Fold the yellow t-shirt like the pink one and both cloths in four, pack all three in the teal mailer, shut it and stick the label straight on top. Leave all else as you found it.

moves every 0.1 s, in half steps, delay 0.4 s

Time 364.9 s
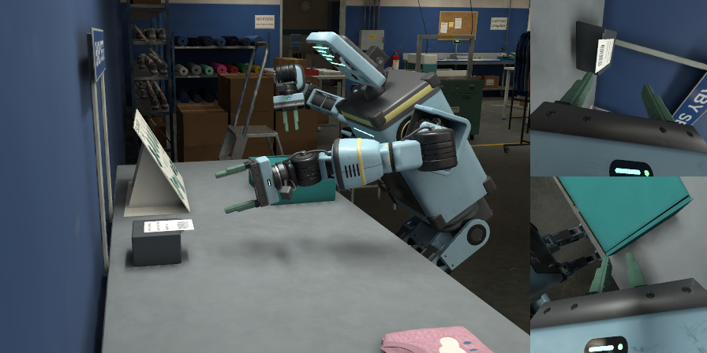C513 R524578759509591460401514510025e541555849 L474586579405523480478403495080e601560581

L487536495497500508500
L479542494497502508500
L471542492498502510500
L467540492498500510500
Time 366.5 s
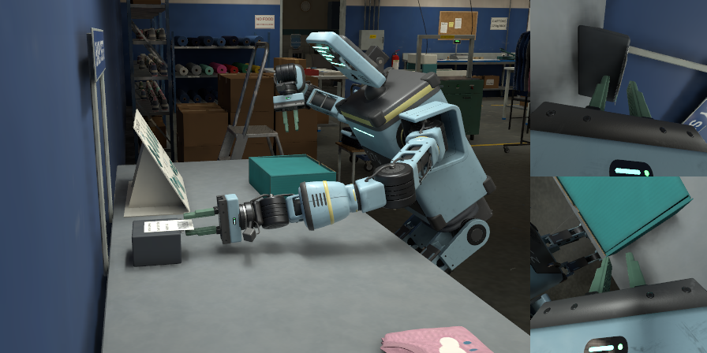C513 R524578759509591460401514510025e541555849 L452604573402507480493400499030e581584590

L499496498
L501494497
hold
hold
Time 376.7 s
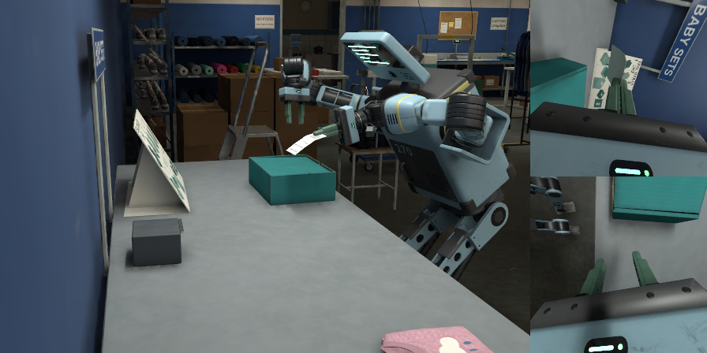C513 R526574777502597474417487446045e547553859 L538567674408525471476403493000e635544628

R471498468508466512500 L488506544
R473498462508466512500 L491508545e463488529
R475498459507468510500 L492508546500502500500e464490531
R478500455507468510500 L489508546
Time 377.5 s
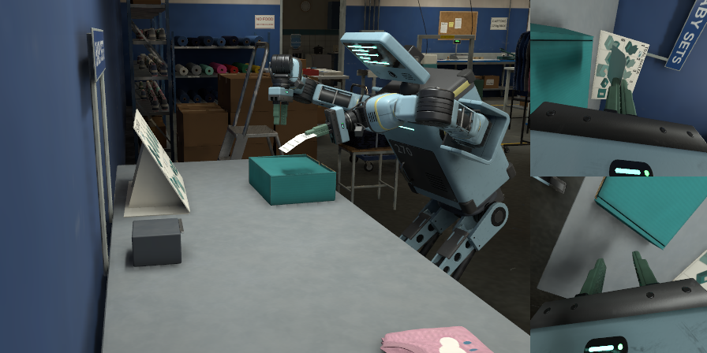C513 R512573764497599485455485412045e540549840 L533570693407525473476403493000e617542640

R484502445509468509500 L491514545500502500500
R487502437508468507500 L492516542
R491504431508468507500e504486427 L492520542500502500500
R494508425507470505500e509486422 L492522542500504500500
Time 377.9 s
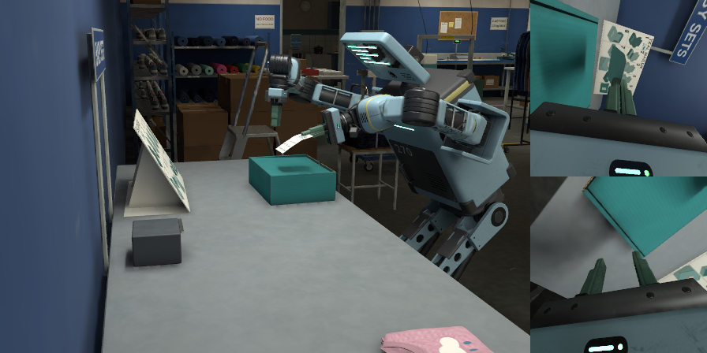C513 R508573753492599489480488403045e538548828 L530573703407525474476403493000e609543646

R498508423507474505500 L493524539
R501508430506476504500 L495528531
R501506439506480504500 L496526524
R500506451504484503500 L497522517
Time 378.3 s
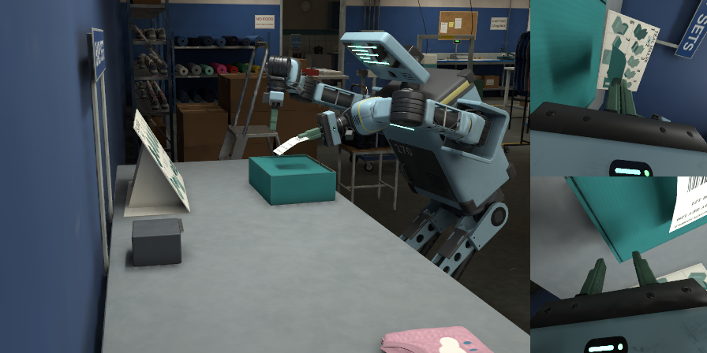C513 R506574739489599494505494400045e538545813 L528577713407525475475403494000e602545654

R501504462502488504500 L498520514
R499502480501494502500
hold
L500500500
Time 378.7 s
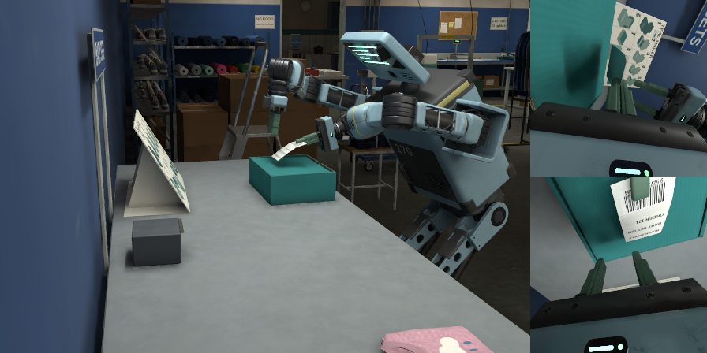C513 R506575724487599497522500402045e541544796 L527582719406526476475403494000e597548660

R501500502
hold
hold
hold
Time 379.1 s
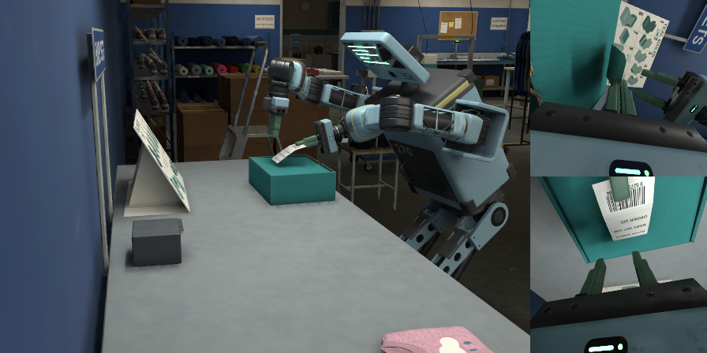C513 R506576721487599497526501403045e543544790 L527584720406526476475403494000e596550662

hold
L499500498
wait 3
R500504496 L500504500
R503508492 L500506500
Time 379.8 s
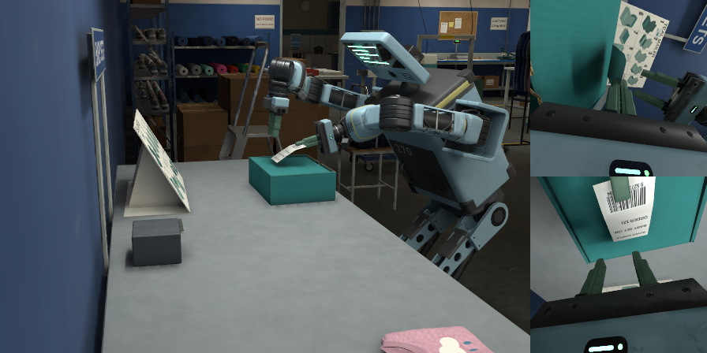C513 R506576721487599497526500403045e542544790 L527584720406526476475403494000e596550662

R505514488 L498510501e498496505
R506518486 L498512501e497498508
R505522484 L501514502e496506506
R505524484 L501516502e495510504
R508524485 L503514501500498500500e495508504
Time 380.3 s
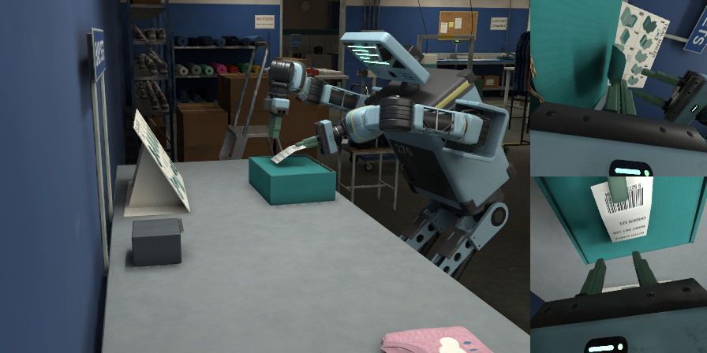C513 R506577720487599497525500403045e543545790 L527585720406526476475403494000e596550661

R508526489e498506501 L504516500e498510501
R509528491e497508499 L507516501
R507526492 L507512501
R507532496 L508516503
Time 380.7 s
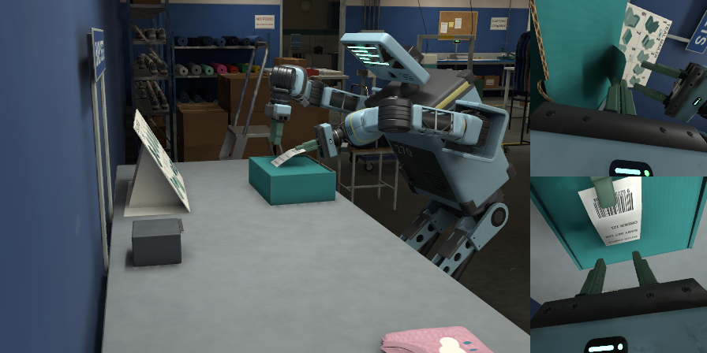C513 R507582716486599497525501403045e543547788 L527588720406525476475403494000e595551663

R504526498 L505516502
R504526500 L505514502
R504526500 L504512503
R502520499 L503510501
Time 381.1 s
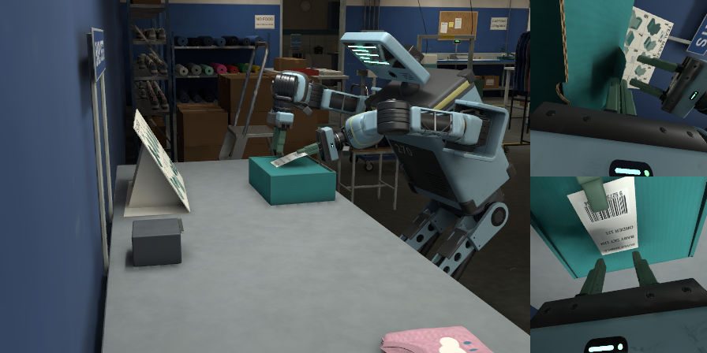C513 R509588715486599497526501403045e542550787 L528591720407526475475403493000e594553663

R500514500 L502508499
hold
R500502500
hold
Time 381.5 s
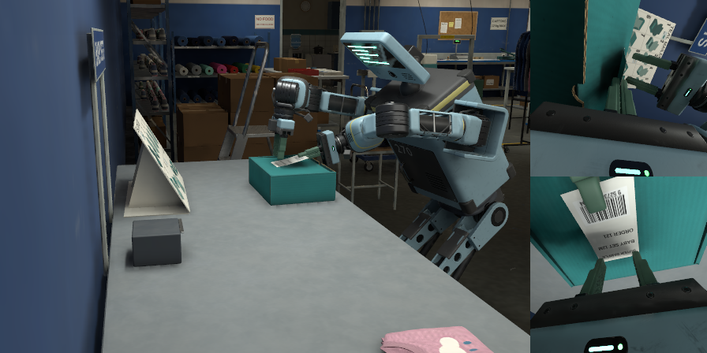C513 R510593715486599497526501403045e541553788 L529594721407526475475403493000e594555664

hold
R500502500
R500506500
R500510500
R500512500
R500512500
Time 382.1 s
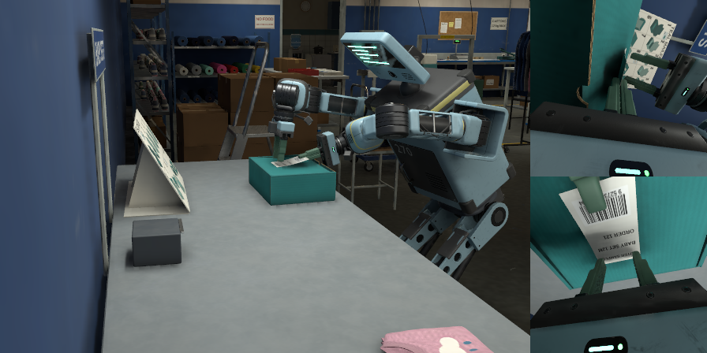C513 R510595714486599497526501403045e541554789 L529595721407526475475403493000e593556663

R500510500
R500508500
R501506502
R501504502
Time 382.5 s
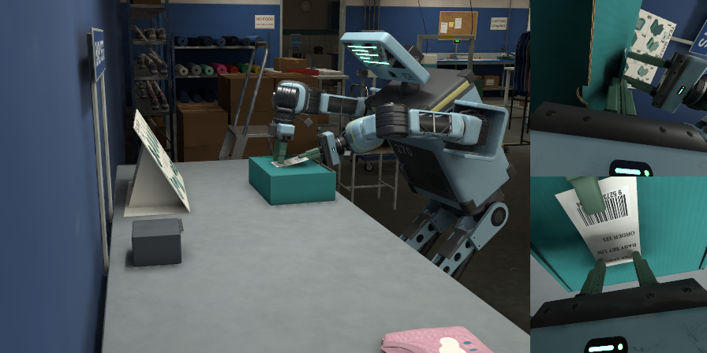C513 R510597714486599497526501403045e540555789 L529595721407526475475403493000e593556663

R500504500
R500506500
R500506500
R500508500
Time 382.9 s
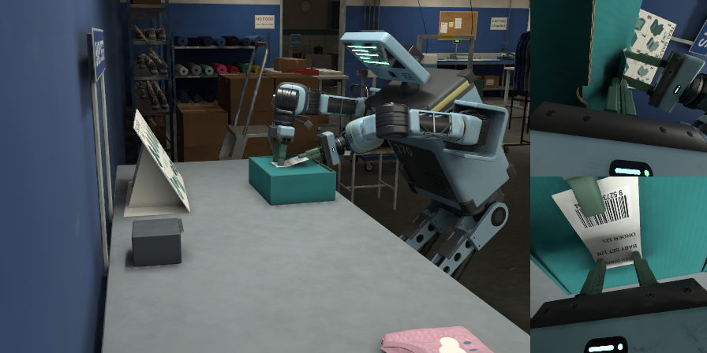C513 R510599715486599497526501403045e540556789 L529595721407526475475403493000e594556663

R500500500
hold
hold
hold
hold
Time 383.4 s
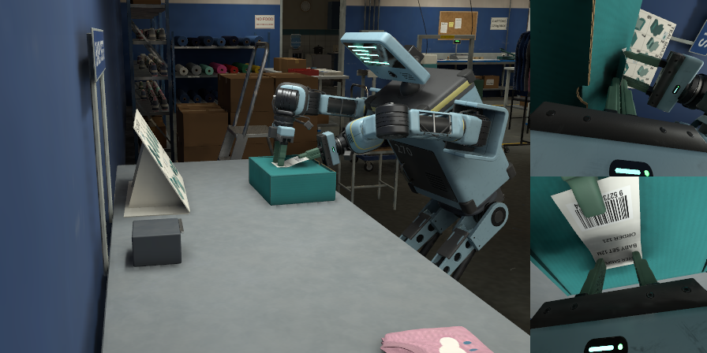C513 R510599715486599497526500403045e540556789 L529595721407526475475403493000e594556663

hold
R499502498
hold
R498504501
R498506501
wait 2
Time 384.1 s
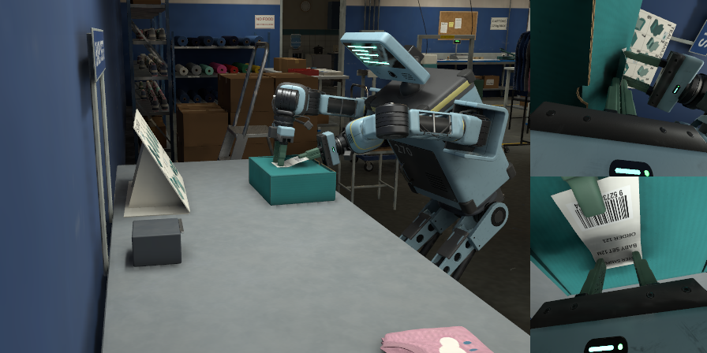C513 R510599714486599497526501403045e540556789 L529595721407526475475403493000e594556663

hold
hold
R498508501
hold
R498506501
hold
hold
L500500500500500500513
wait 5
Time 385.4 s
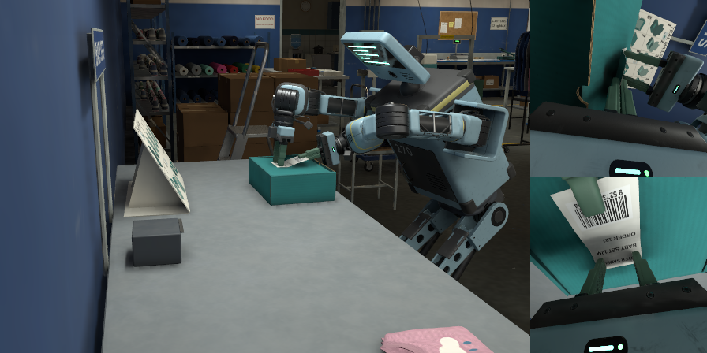C513 R510599714487599497526500403045e540556789 L529595721407526475475403493000e594556663

hold
hold
L503500501
L511500504
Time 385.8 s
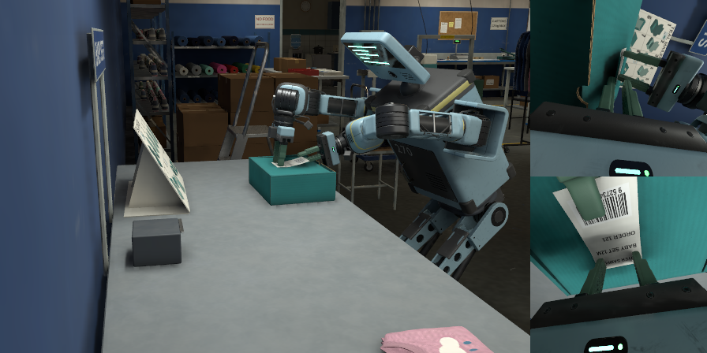C513 R510599714487599497526500403045e540556789 L529595721407526475475403493013e594556663

L519500506
L523500506
L523500506
L521498506501500497500
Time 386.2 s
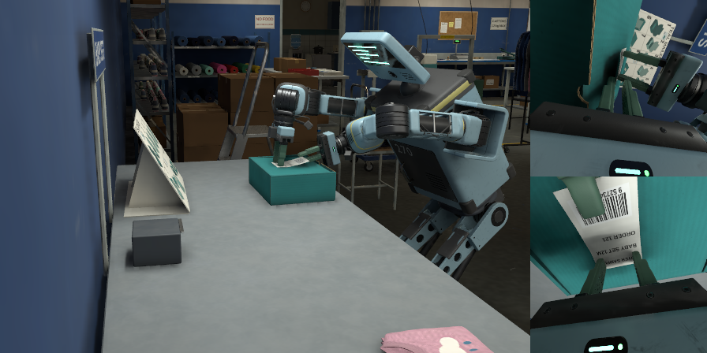C513 R510599714486599497526501403045e540556789 L530595721407526475475403493013e594556663

L521496506
L522494505
L518496505499500498500
L508498503
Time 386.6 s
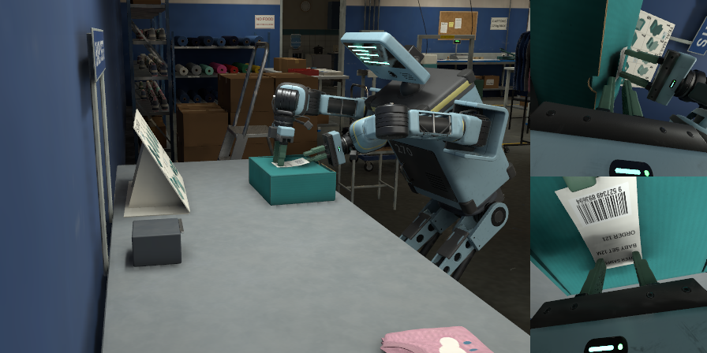C513 R510599714486599497526501403045e540556789 L535595722407526475475403493013e593556664

hold
hold
R500504500e499502503 L505486497503502496500e507484492
R500500500 L511472495504504494500e515470481
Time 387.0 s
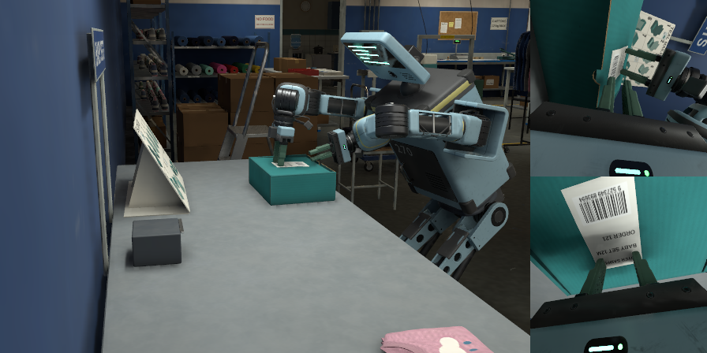C513 R510599714486599497526501403045e540556789 L539594723407527475473404493013e593556664

R500494500 L516458488504506489500
R502486499 L518452478504510485500
R507484501 L520454459504514480500
R511486504 L521458443503516479500
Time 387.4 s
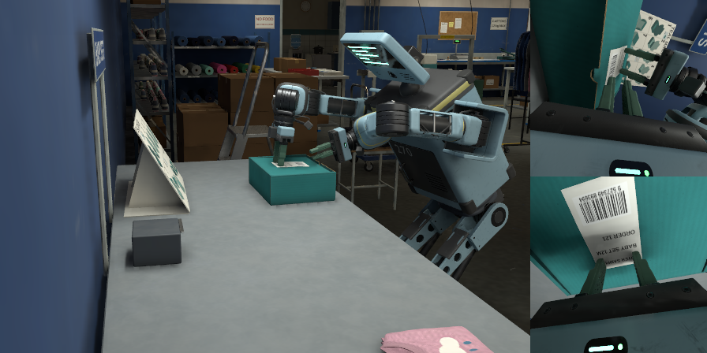C513 R510599714486599497526501403045e540556789 L540592723407529476472404493013e594554664

R513490505 L523466433503516479500
R518492505 L521472430503516479500
R521496506 L520476428503516479500e600490427
R519498506 L522478427503516479500e601494437
